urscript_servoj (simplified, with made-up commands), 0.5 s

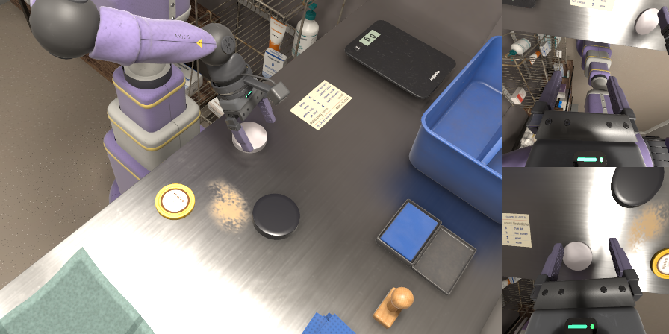R joints 107 34 -122 113 57 -54 -96, 413 -73 78, 50 11 -86, 17 -98 -3, 68. L joints 121 46 -91 106 114 -102 63, 324 140 254, 0 0 -100, 0 -100 0, 68. Torso joints 410. Camera 695 -485 699, -32 46 -83, 75 66 8
right: servoj([1.8746, 0.6006, -2.1218, 1.9767, 0.9917, -0.9420, -1.6707])
right: rq_move(0)
left: servoj([2.1174, 0.8089, -1.5952, 1.8587, 1.9875, -1.7840, 1.0911])
left: rq_move(0)
set_torso([0.410])

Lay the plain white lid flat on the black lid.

right: servoj([1.8163, 0.5744, -2.1091, 2.0006, 0.9124, -0.8770, -1.8080])
left: servoj([2.1170, 0.8085, -1.5952, 1.8573, 1.9875, -1.7839, 1.0899])
